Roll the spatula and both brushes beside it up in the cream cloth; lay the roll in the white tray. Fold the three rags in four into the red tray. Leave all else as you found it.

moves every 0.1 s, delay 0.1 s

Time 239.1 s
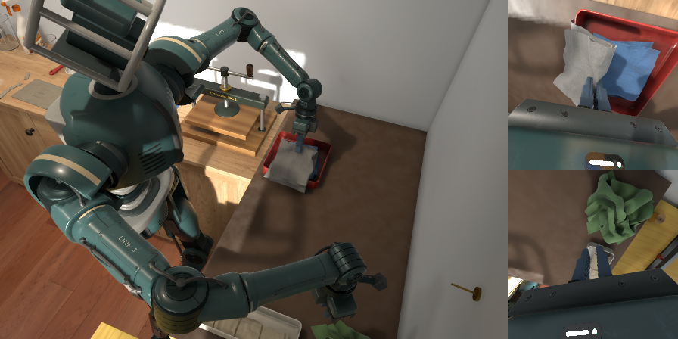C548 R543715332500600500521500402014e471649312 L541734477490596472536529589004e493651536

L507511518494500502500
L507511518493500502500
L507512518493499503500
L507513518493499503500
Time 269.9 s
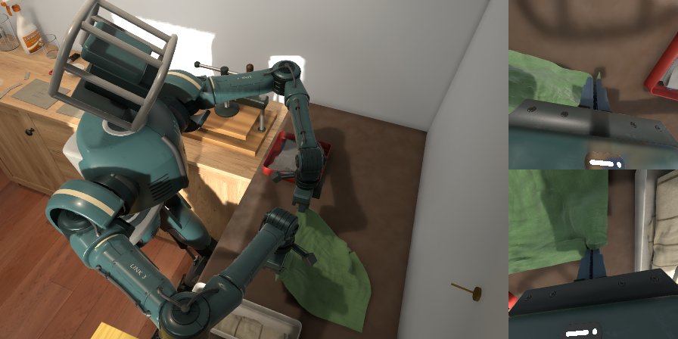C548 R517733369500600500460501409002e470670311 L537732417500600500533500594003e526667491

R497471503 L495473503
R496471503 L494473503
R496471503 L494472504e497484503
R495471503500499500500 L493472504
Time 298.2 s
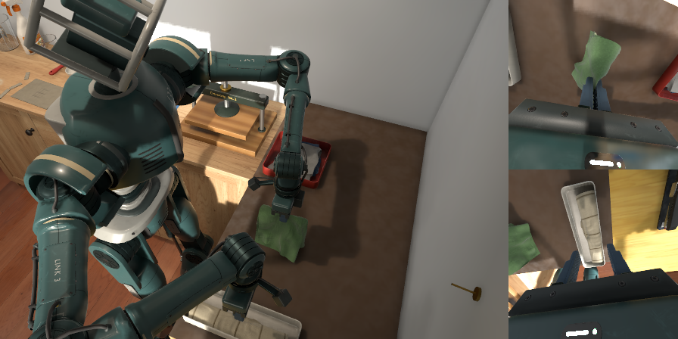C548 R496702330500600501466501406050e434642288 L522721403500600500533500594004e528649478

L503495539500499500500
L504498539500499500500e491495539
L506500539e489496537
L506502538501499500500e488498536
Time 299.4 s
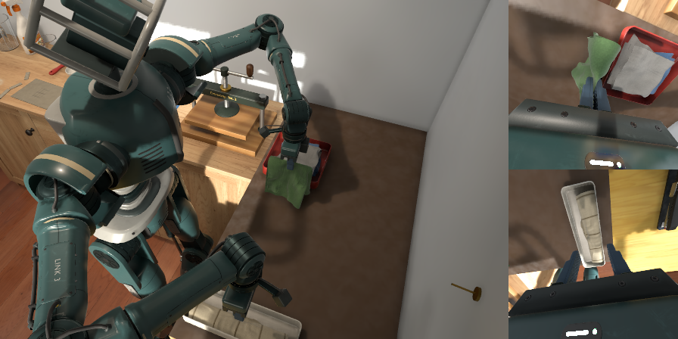C548 R496702330500600501466501406050e434642288 L531722450499600497530503595004e510648521

L507505521495500502500
L506506519494500502500
L506506520494500502500
L506506520495500502500
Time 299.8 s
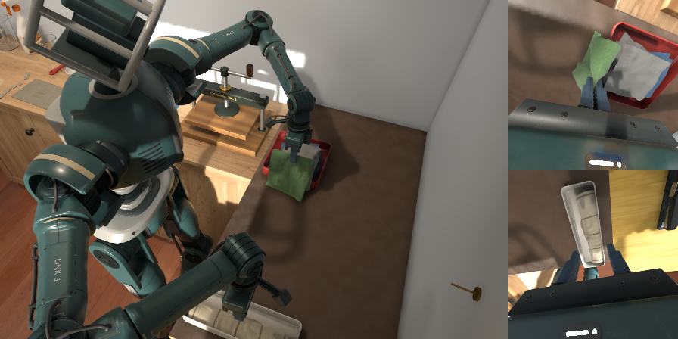C548 R496702330500600501466501406050e434642288 L534725459496599488530512595004e502649529

L507507520495500502500
L506508520495500502500
L506508519495500502500
L506509519494500502500
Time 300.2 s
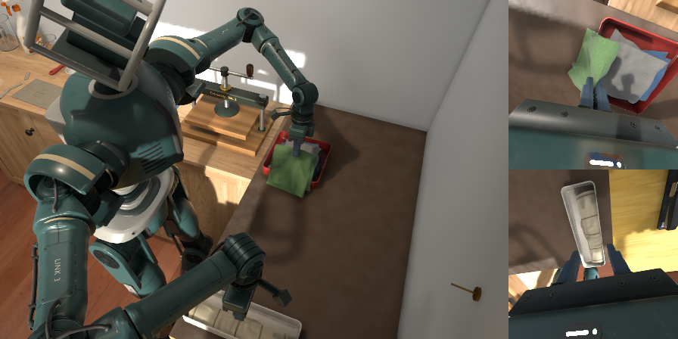C548 R496702330500600501466501406050e434642288 L536727467494598482529519594004e496650533

L506508517495500502500
L503505511497500501500
hold
L500500500
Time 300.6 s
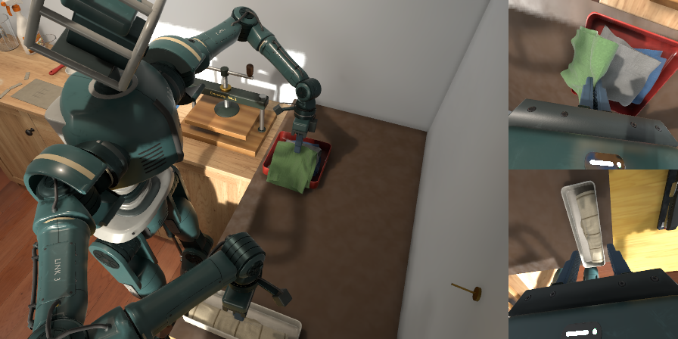C548 R496702330500600501466501406050e434642288 L538730473492597476529526592004e494650535

hold
hold
hold
L503503508497500501500
L506506516494500502500
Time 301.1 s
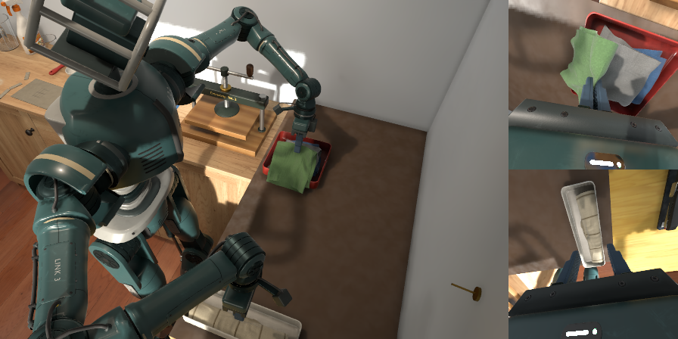C548 R496702330500600501466501406050e434642288 L539730473492597475529526592004e493650535

L507508520493500503500
L507508520493500503500
L507509519493500502500
L507509518493500502500
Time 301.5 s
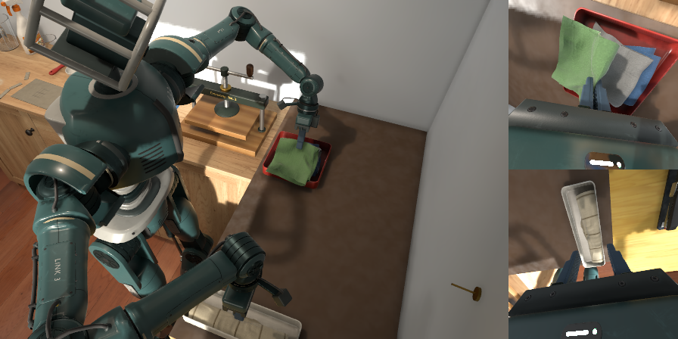C548 R497702330500600501466501406050e434642288 L542734482488593464528538588004e491651537

L507510518492500502500
L507510518492500503500
L506511518492500503500
L505511516493500503500
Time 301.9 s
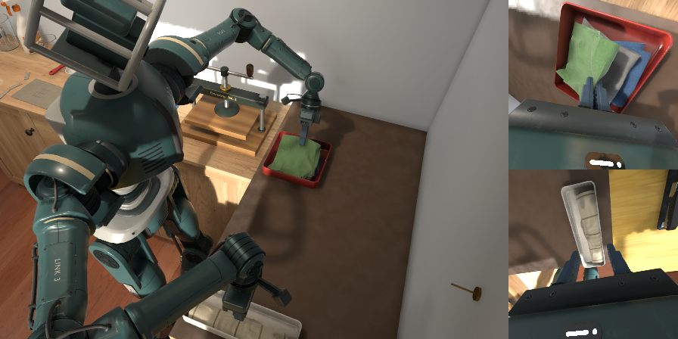C548 R496702330500600501466501406050e434642288 L545738489484588455526547584004e493653535

L503507510495500501500
hold
hold
hold
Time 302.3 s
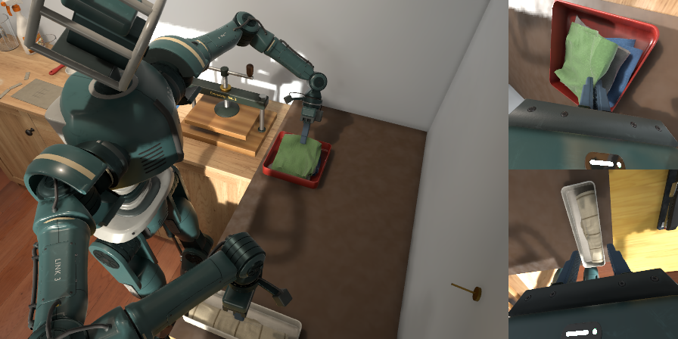C548 R496702330500600501466501406050e434642288 L546741493483585450525553581004e494654535

hold
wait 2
L502506502497500501500
L503510504495501502506e512505492
L502508503496501502500
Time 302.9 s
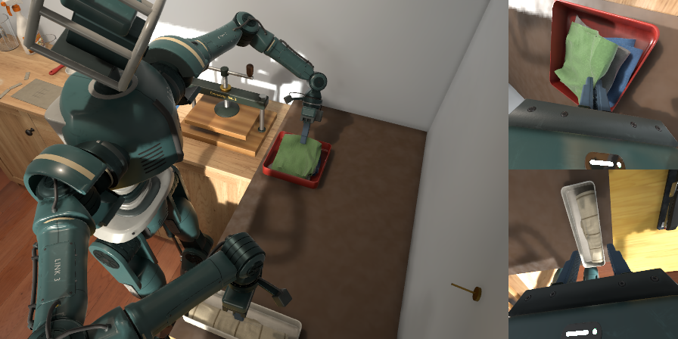C548 R496702330500600501466501406050e434642288 L547743494481583447525556579008e496655533

L501501502499500501509
L500498501
L500498501500500500509
R500500500 L501499501
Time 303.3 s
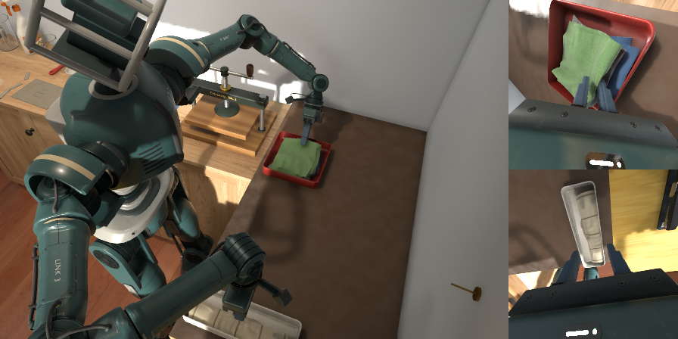C548 R496702330500600501466501406050e434642288 L547743494481582446524557579021e497655533

L501497502
L502490506
L503483510
L504480511
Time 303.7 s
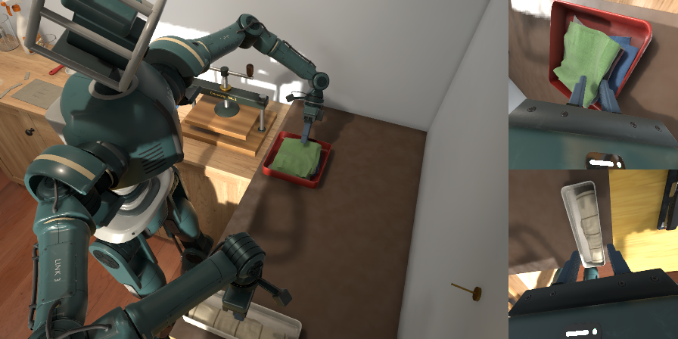C548 R496702330500600501466501406050e434642288 L548739497481582446524557578026e496654534

L504480509501500499500
L504481505506500498500
L502485502511500497500
L502488498513500496500
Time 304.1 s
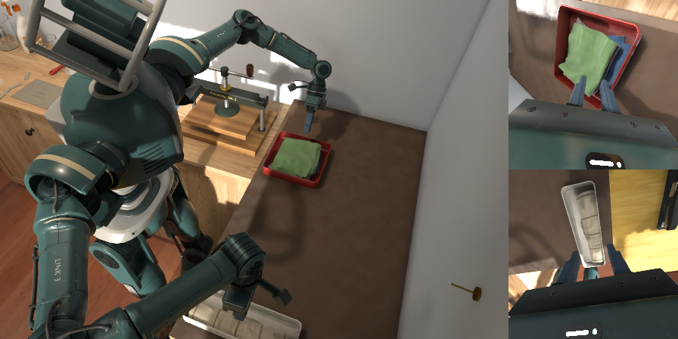C548 R496702330500600501466501406050e434642288 L550732499482585451525552582026e492651536

L502489497514500495500
L502489494514500495500
L502490492514500495500
L502490489514500495500
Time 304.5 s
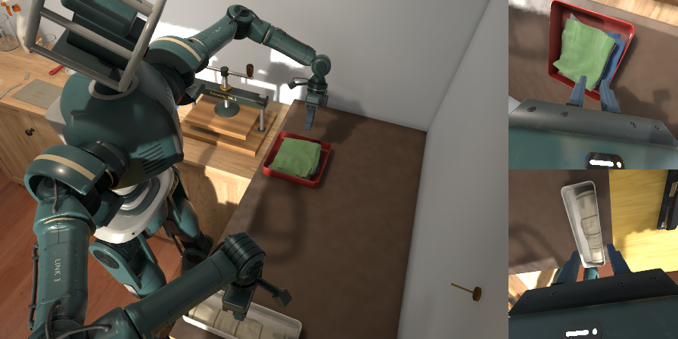C548 R496702330500600501466501406050e434642288 L550726497490596472529529591026e490649538

L501492488513499496500
L501495492508499498500
L501498497502500499500
hold
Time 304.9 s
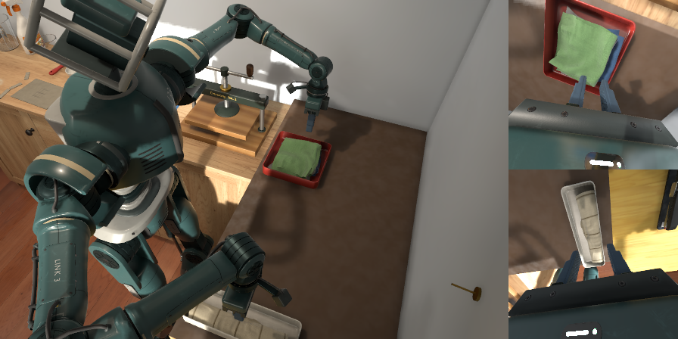C548 R496702330500600501466501406050e434642288 L551724493495599484529517594026e491649537

hold
L499491487502500500509
L498481472503501499518
L496478462504501498500
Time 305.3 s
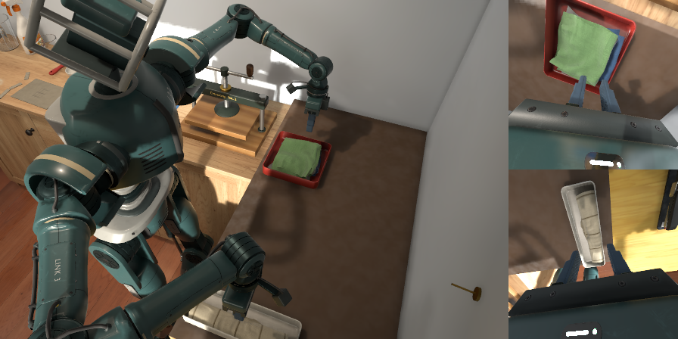C548 R496702330500600501466501406050e434642288 L550721489495599486530515594035e493648536

L493480459504501499513
Re499500500 L491483457503501499500e519493487
L490485456503500499507
L489487454503500499500
